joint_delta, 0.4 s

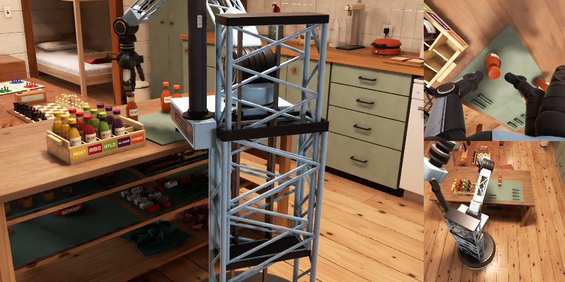R joints -3 46 31 89 -32 51 67, 762 284 983, 7 -3 -100, 93 -35 8, 45, tips 0 -35 176, 30 123 158, 0 33 178, -30 125 157. Torso joints 543. Base. Camera -1354 562 1464, 90 -28 -33, -30 -96 0

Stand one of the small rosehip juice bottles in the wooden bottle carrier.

R500515502501484490514479t500509500i500500499m500490499r500500500 B500500500
